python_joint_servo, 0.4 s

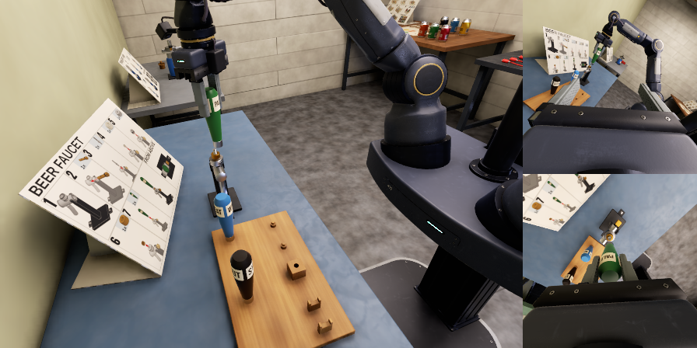R joints 12 36 32 65 143 -89 63, 552 -240 1097, 0 0 -100, -71 -70 0, 35. L joints -31 -10 -69 119 54 91 81, 321 232 1192, 32 -95 -7, -84 -31 44, 110. Torso joints 531. Base. Camera 610 324 1320, -22 -78 -59, -95 32 -7
right.servo_j([0.215, 0.625, 0.555, 1.141, 2.493, -1.559, 1.104])
right.gripper.move(0.035)
left.servo_j([-0.541, -0.166, -1.199, 2.074, 0.942, 1.595, 1.416])
left.gripper.move(0.110)
torso.move(0.531)
base.move(0.000, 0.000, 0.000)

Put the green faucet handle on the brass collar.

right.servo_j([0.216, 0.627, 0.553, 1.151, 2.490, -1.549, 1.108])
right.gripper.move(0.000)
left.servo_j([-0.541, -0.167, -1.198, 2.074, 0.942, 1.595, 1.417])
